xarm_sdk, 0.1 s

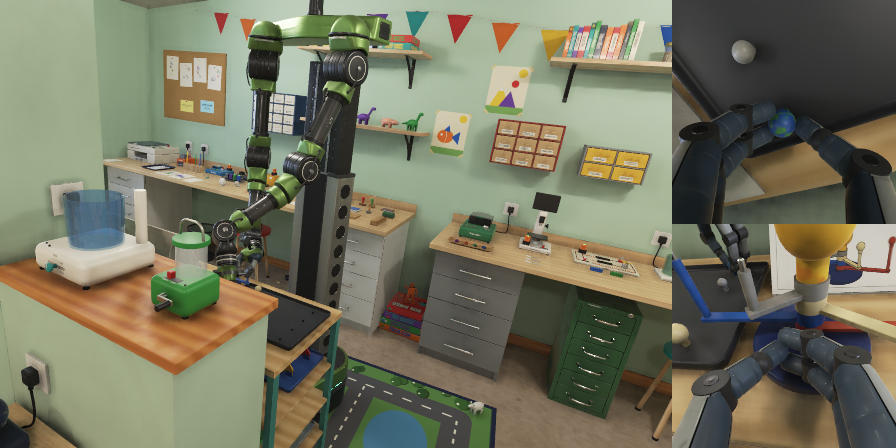R 358 30 793, 86 35 -36, 38 -93 0, 0, tips 0 -5 144, 12 4 146, -12 3 144. L 540 208 792, 4 -11 -99, 31 95 -9, 16, tips 0 18 146, 12 -16 147, -12 -16 148. Base. Camera 1191 1171 1443, -74 -61 -29, -66 75 11
right.set_servo_cartesian([358.1, 30.3, 793.1, -179.9, -68.8, 22.1])
right.set_gripper_position(0)
right.move_thumb(0.0, -5.3, 144.2)
right.move_index(11.5, 3.9, 145.8)
right.move_middle(-11.5, 2.9, 144.2)
left.set_servo_cartesian([540.4, 207.7, 792.4, -174.6, 4.1, 162.4])
left.set_gripper_position(109)
left.move_thumb(0.0, 17.6, 146.1)
left.move_index(11.5, -15.7, 147.3)
left.move_middle(-11.5, -15.8, 147.7)
base.move(0.0, 0.0, 0.0)

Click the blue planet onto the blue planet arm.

right.set_servo_cartesian([356.2, 27.5, 786.4, -180.1, -67.8, 22.2])
right.set_gripper_position(4)
right.move_thumb(0.0, -5.0, 143.4)
right.move_index(11.5, 3.9, 146.0)
right.move_middle(-11.5, 5.0, 145.7)
left.set_servo_cartesian([540.7, 207.8, 791.4, -174.6, 4.0, 162.4])
left.set_gripper_position(7)
left.move_thumb(0.0, 11.6, 143.1)
left.move_index(11.5, -12.7, 145.3)
left.move_middle(-11.5, -10.8, 144.7)
base.move(0.1, -0.1, 0.0)
